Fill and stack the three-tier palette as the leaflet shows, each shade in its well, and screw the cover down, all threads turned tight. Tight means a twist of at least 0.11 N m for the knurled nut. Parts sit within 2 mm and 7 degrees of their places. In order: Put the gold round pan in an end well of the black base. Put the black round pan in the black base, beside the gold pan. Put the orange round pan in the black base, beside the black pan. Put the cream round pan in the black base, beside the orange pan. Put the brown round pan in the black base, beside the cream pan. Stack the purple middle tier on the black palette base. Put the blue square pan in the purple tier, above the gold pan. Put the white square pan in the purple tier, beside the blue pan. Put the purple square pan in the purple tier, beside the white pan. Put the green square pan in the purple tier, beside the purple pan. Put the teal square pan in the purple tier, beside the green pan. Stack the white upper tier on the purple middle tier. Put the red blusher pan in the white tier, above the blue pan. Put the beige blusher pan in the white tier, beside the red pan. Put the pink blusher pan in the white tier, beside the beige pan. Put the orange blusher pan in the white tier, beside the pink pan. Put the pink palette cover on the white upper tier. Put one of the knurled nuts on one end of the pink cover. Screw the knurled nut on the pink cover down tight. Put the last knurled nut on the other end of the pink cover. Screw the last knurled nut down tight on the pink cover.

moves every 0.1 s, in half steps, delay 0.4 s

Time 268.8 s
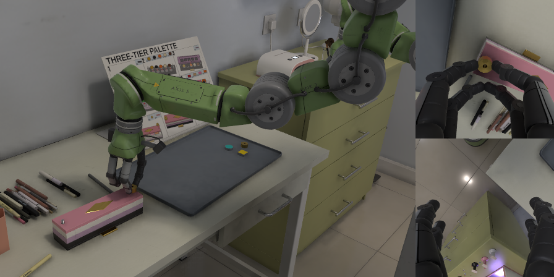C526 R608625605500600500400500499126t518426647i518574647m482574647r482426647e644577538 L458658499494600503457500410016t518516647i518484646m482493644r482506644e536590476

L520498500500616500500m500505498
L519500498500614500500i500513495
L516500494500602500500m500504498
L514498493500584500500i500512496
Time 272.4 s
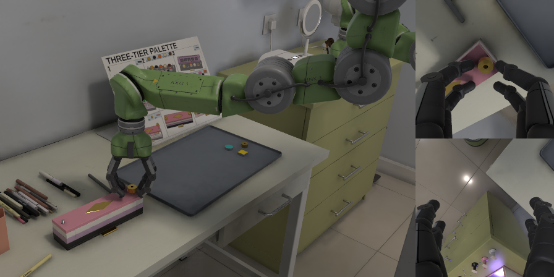C526 R608625605500600500400500499126t518426647i518574647m482574647r482426647e644577538 L463657493502600494595500531029t518522647i518477647m482478647r482522646e535581476

L504498502500482500500
hold
hold
Lt500496500i500503500m500503500r500498500
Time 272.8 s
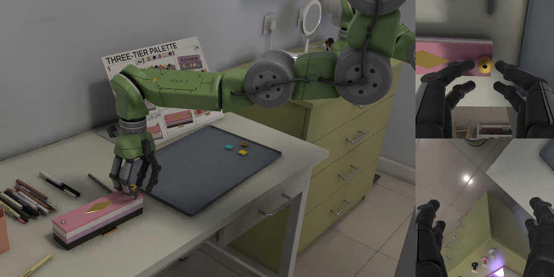C526 R608625605500600500400500499126t518426647i518574647m482574647r482426647e644577538 L465657495505600495564500577029t518522647i518477647m482478647r482522646e534578476

L503498499t500494500i500505500m500505500r500496500
L504498497500502500500t500494500i500505500m500505500r500496500
L504498497500504500500t500495500i500505500m500505500r500496500
L502498496500506500500t500499500i500505500m500504500r500496500
L502498496500512500500t500498499i500502499m500501500r500499500
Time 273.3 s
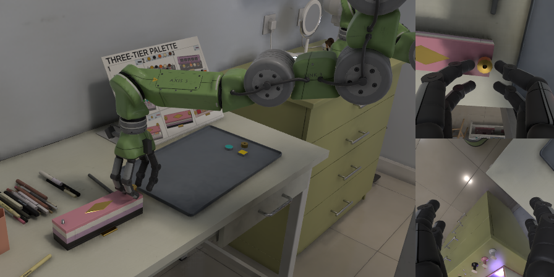C526 R608625605500600500400500499126t518426647i518574647m482574647r482426647e644577538 L465657495505600496562500579023t518519647i518479647m482480647r482521646e534578476

L500500496500522500500t500492497i500509497m500507497r500493498
L500500496500536500500t500486495i500516494m500514494r500487495
L496498494500558500500t500484493i500520491m500518492r500483492
L492498494500578500500m500512494
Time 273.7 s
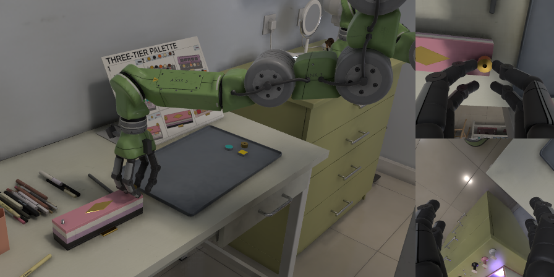C526 R608625605500600500400500499126t518426647i518574647m482574647r482426647e644577538 L465657495505600495564500577018t518517648i518482647m482485647r482517646e534578476

L487498494500598500500t500485494i500520492m500508497r500492497
L485498495500610500500t500486495m500506498r500493498
L485498499502618501500m500507497r500493497
L485498504502620501500i500518492m500506497r500494497
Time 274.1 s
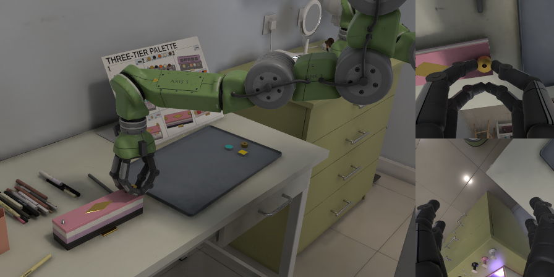C526 R608625605500600500400500499126t518426647i518574647m482574647r482426647e644577538 L464658494504600494586500552016t518515647i518483647m482495642r482507642e535579476

L486498507499620502500t500488495i500516494m500503498r500496498
L487498509499620502500t500490496i500513496m500501500r500499500
L490498513500620500500t500491497i500511497m500499501r500501501
L493498514500620500500t500492497i500510497m500499501
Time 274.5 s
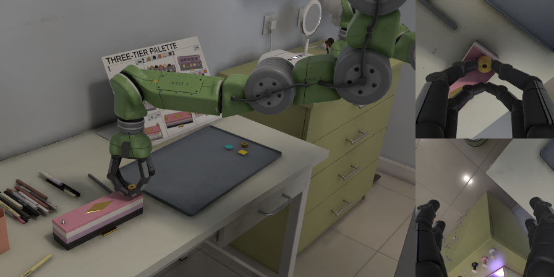C526 R608625605500600500400500499126t518426647i518574647m482574647r482426647e644577538 L461658493499600494597500475016t518515647i518483647m482495643r482507643e535582476

L497498516500620500500m500499500r500502500
L500498518500618500500t500494498i500508497m500497501r500503501
L505498518502618501500i500506498m500496501r500504501
L508498517502620501500t500494498
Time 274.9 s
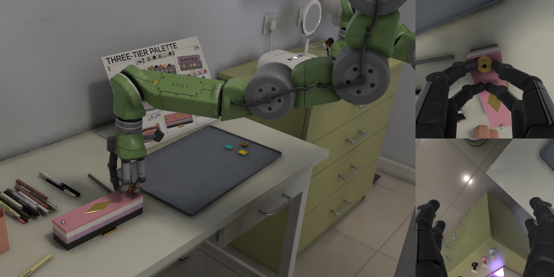C526 R608625605500600500400500499126t518426647i518574647m482574647r482426647e644577539 L458657495494600497544500410016t518516647i518483647m482494643r482508644e535585476

L511498514500620500500t500493497i500507497m500499500r500501500
L515498511500620500500t500491497i500510497m500502499r500497499
L518498509500620500500t500490496i500512495m500505498r500495498
L520498505500618500500t500487495i500516494m500508497r500492497
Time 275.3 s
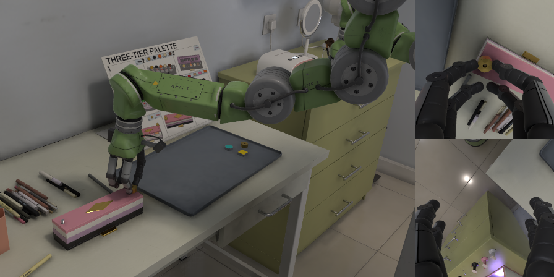C526 R608625605500600500400500499126t518426647i518574647m482574647r482426647e644577538 L458657500494600504450500413017t519516648i518483647m482490644r482512645e535587476

L519498502500618500500
L519498498500618500500t500489496i501514495m500503499r500497499
Re499498502 L518498495500606500500i501512496m500501500r500499500e500514500
L513498495500586500500t499491496i501511496m500500501r500501500
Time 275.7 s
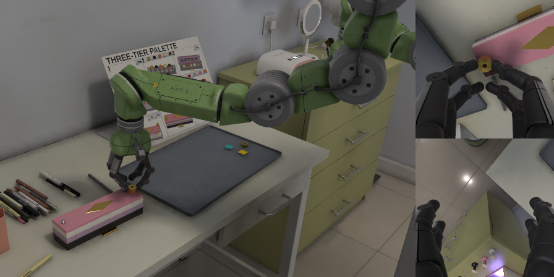C526 R608625605500600500400500499126t518426647i518574647m482574647r482426647e644577538 L460657502498600506404500471016t519516647i518483647m482493643r482509644e535589476

L509498495500550500500t499492497i501510497m500499501
L505496498500518500500t500493497i501509497m500498500r500502500
Li501508497m500498500r500502501
L503498499500500500500i501509497m500499500r500501501
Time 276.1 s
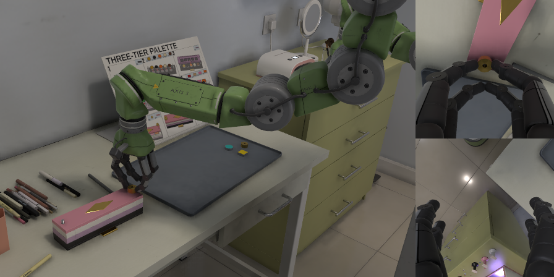C526 R608625605500600500400500499126t518426647i518574647m482574647r482426647e644577538 L464658501503600506412500548016t519515647i518483647m482494643r482508643e536591476

Lt500489496i501513495m500503499r500497499
Lt499487495i501516494m500507497r500493497
L503498499500498500500t500490497i501512496m500505498r500495498
L502498501500494500500t500497499i500504499m500499500r500501500
L500496500500486500500t500501500i500499500m500497501r500503501
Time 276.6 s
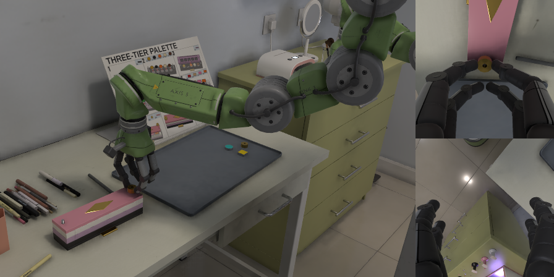C526 R608625605500600500400500499126t518426647i518574647m482574647r482426647e644577538 L464658501504600505421500561017t519516647i518483647m482492644r482510644e536591476

L497498501500468500500t500502500i500498500m500496501r500504501
L495498502500448500500t500502500i500498500m500496501r500504501
L489498504500420500500t500502500i500498500m500496501r500504501
L486498502500398500500t500505500i500495500m500492501r500507501
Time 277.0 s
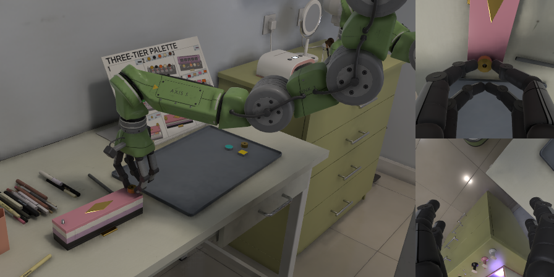C526 R608625605500600500400500499126t518426647i518574647m482574647r482426647e644577538 L464658501504600505419500558017t519516647i518483647m482494643r482508643e536591476

L485498499499388502500t500504499m500491501r500508501
L486498496499386502500m500491501r500508501
L487500494500386500500i500500499m500494501r500505501
L489498490502384501500m500496501r500503501
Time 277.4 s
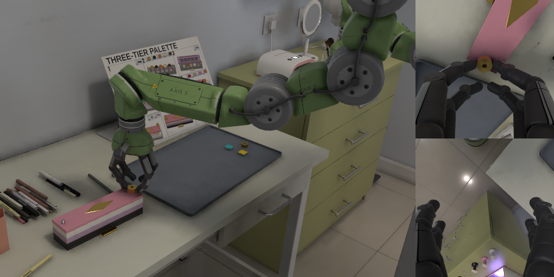C526 R608625605500600500400500499126t518426647i518574647m482574647r482426647e644577538 L462657502502600507401501517023t518519647i518480647m482489644r482513644e535590476

L491498487500384500500i500501500r500502501
L493498486500386500500
L496498485500386500500
L501500483500386500500m500499501
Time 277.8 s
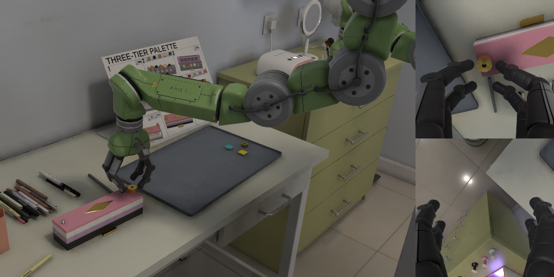C526 R608625605500600500400500499126t518426647i518574647m482574647r482426647e644577538 L459658501496600505421500439029t518523647i518477647m482480645r482521646e535589476

L503498484499384502500
L506498483500384500500
L511498485500386500500e497494501
L512498488500386500500e497492501
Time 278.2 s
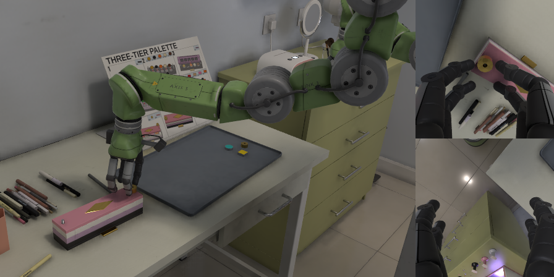C526 R608625605500600500400500499126t518426647i518574647m482574647r482426647e644577538 L457658497494600500502500400029t518523646i518477647m482478646r482522646e535586476

L516500490500384500500e497492501
L515498492500384500500
L518500495500386500500
L518498500500386500500
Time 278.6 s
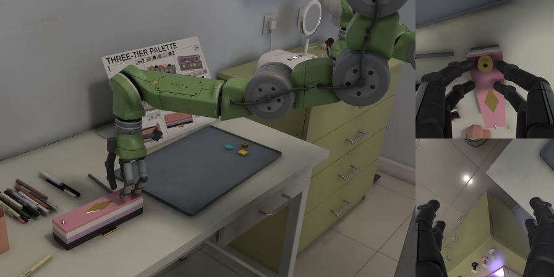C526 R608625605500600500400500499126t518426647i518574647m482574647r482426647e644577538 L459658494495600495575500434029t518523646i518477647m482477647r482522646e535584476

L519498502500384500500
L516498503500386500500
L513498506500400500500
L510498507500416500500
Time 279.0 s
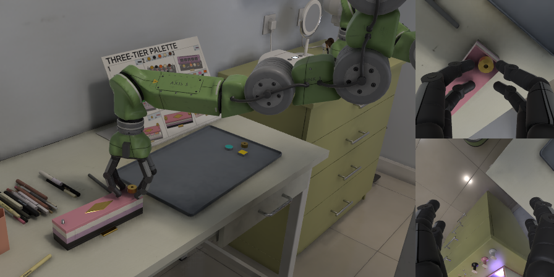C526 R608625605500600500400500499126t518426647i518574647m482574647r482426647e644577538 L462658493500600493600500501029t518523646i518477647m482477647r482522646e535582476

L506498505500450500500
hold
L503498499500498500500
hold
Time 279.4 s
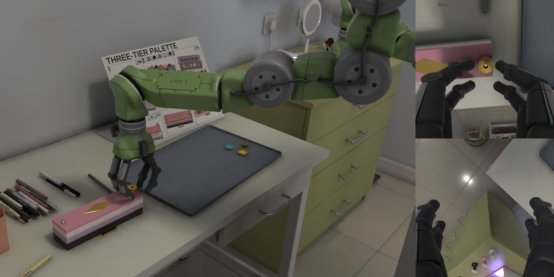C526 R608625605500600500400500499126t518426647i518574647m482574647r482426647e644577538 L465658495505600495567500574029t518523646i518477647m482477647r482522646e534578476

Lt500498500i500503500m500503500r500498500
L503498499t500495500i500506500m500506500r500495500
hold
L505498498500502500500t500495500i500506500m500506500r500495500
L505498498500504500500t500495500r500495500
L504498497500508500500t500496498i500508497m500507497r500494498
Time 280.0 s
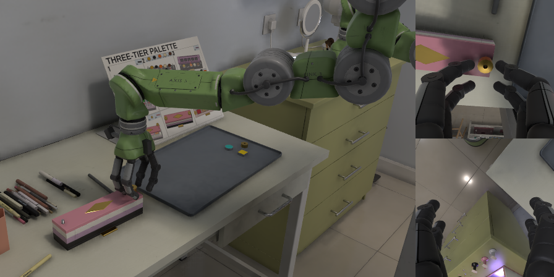C526 R608625605500600500400500499126t518426647i518574647m482574647r482426647e644577538 L465658495505600496561500580028t518522646i518478647m482478647r482522646e534577476

L502500496500512500500t500491496i500516493m500513494r500488495
L500500496500522500500t500488494i500522490m500517492r500484492
L500498496500536500500i500520491
L496498494500558500500t500486495i500521491m500509496r500491496
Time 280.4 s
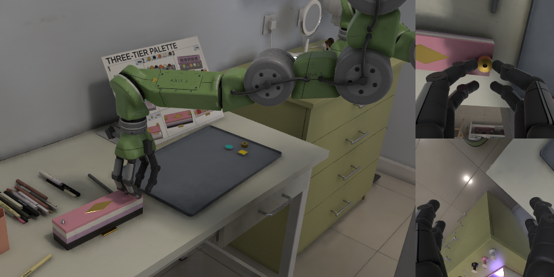C526 R608625605500600500400500499126t518426647i518574647m482574647r482426647e644577538 L465658495505600496562500579018t519517647i518483648m482484647r482516646e534577476

L494498495502578501500
L489496495502598501500
L488498497500612500500
L487498500499618502500
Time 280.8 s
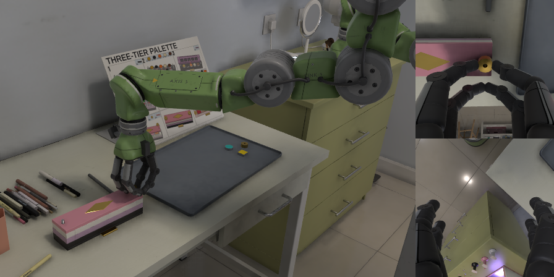C526 R608625605500600500400500499126t518426647i518574647m482574647r482426647e644577538 L465658494505600495574500568016t519516646i518484646m482495642r482507642e534578476

L486498502499618502500
Re499498502 L488498507500620500500e503522499
L489498510500620500500
L492498512500620500500
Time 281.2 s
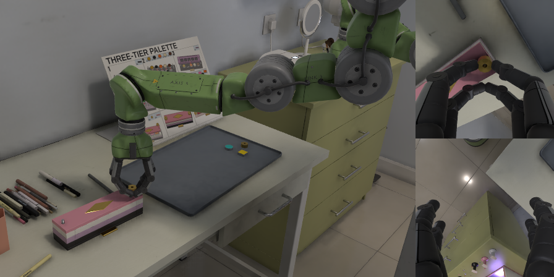C526 R608625605500600500400500499126t518426647i518574647m482574647r482426647e644577538 L462658493501600493600500507016t519516646i518484647m482495642r482507642e535581476

L496496514500620500500
L499496515500620500500
L501498516500622500500
L506498516500620500500
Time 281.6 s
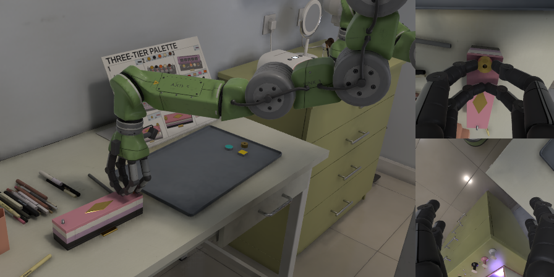C526 R608625605500600500400500499126t518426647i518574647m482574647r482426647e644576538 L458658495495600496563500422016t519516646i518484647m482495642r482507642e535585476

L508496515500620500500
L511496514500620500500
L515498511502620501500
L516496508502620501500
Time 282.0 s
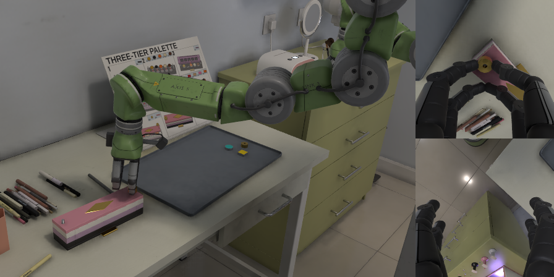C526 R608625605500600500400500499126t518426647i518574647m482574647r482426647e644576538 L457658498493600500492500400016t519516646i518484647m482495642r482507642e536587476

L517496506500618500500
L517498501500620500500
L519498498500618500500
L516496494500606500500
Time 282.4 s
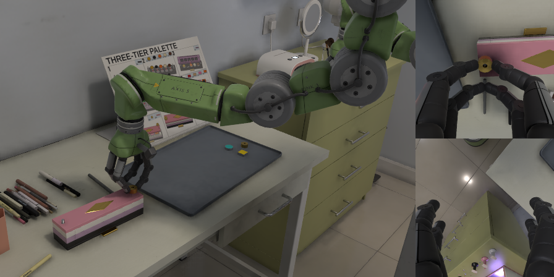C526 R608625605500600500400500499126t518426647i518574647m482574647r482426647e644576538 L459658501496600506419500442016t519516646i518484647m482495642r482507642e536589476

L512496494500586500500
L506496496500552500500
hold
hold
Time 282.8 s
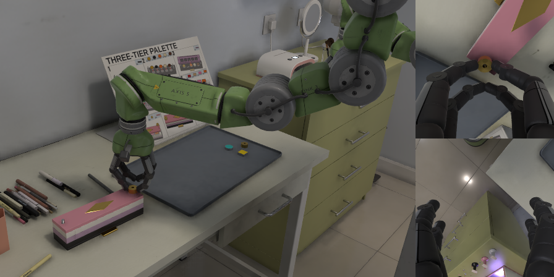C526 R608625605500600500400500499126t518426647i518574647m482574647r482426647e644576538 L464658501502600507405500533016t519516646i518484647m482495642r482507642e536591476

hold
L501498498499494502500t500493497i500511496m500504498r500495498
L500498500499486502500t500501500i500501500m500501500r500499500
L499496502500468500500i500499500m500499500r500501500
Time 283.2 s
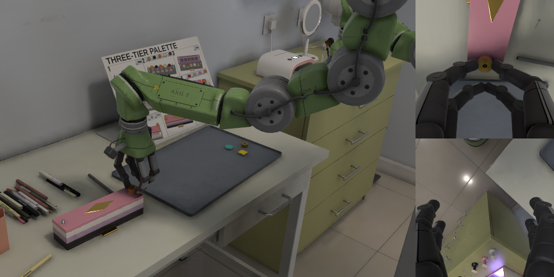C526 R608625605500600500400500499126t518426647i518574647m482574647r482426647e644576538 L465658501504600506420500560016t519516646i518484647m482495642r482507642e536591476

L495498502500448500500t500501500i500499500m500499500r500502500
L493500501500422500500t500502500i500498500m500498500r500502500
L488500501500400500500t500503500i500498500m500497500r500503500
L487498500500388500500t500505500i500495500m500490502r500508502
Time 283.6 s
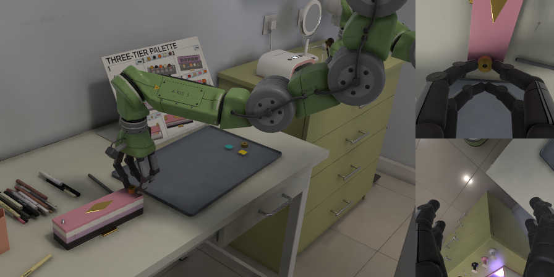C526 R608625605500600500400500499126t518426647i518574647m482574647r482426647e644576538 L464658501503600506414500551019t519517647i518482647m482494643r482508643e536591476

L486498496500384500500m500488503r500510503
L487498494500384500500t500502500i500498500m500489503r500510503
L489498490500386500500m500493502
L491498487500386500500i500500499m500496501r500504501
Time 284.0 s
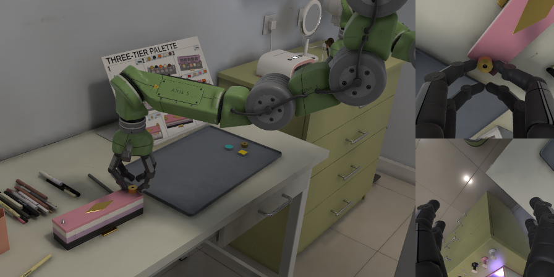C526 R608625605500600500400500499126t518426647i518574647m482574647r482426647e644576538 L461658501499600507401500487025t519521647i518480647m482490643r482511643e536590476

L493498486500386500500
L496500485500386500500
L501500485500386500500r500501500
L504498482499386502500
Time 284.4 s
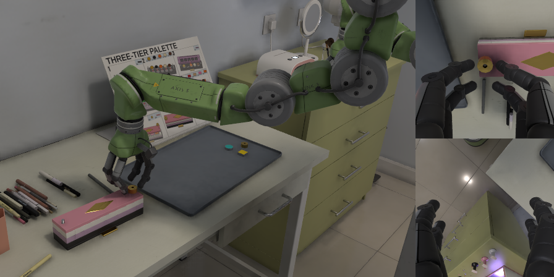C526 R608625605500600500400500499126t518426647i518574647m482574647r482426647e644576538 L459658500495600504435500424030t519523647i518477647m482480646r482521646e536588476

L506498483499386502500m500499500
L509498485500386500500
L512498488500384500500
L514498489500386500500
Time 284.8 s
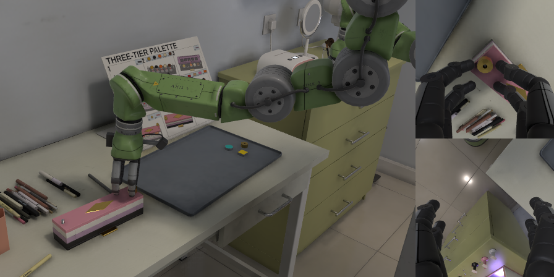C526 R608625605500600500400500499126t518426647i518574647m482574647r482426647e644576538 L458658496493600499522500402030t519523647i518477646m482478646r482522647e536585476

L517498492500386500500
L518498495500386500500
L518500500500386500500
L517500501500384500500
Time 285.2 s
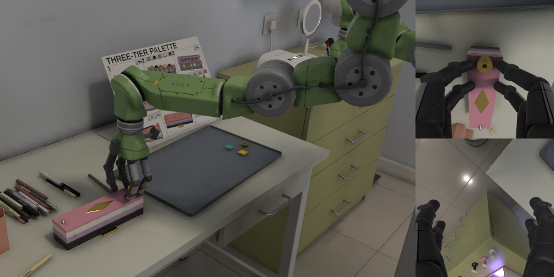C526 R608625605500600500400500499126t518426647i518574647m482574647r482426647e644576538 L460658494496600494587500450030t519523647i518477646m482478646r482522647e535582476

L515498505500388500500
L514498507500400500500
L513498506500416500500
L507498503500450500500
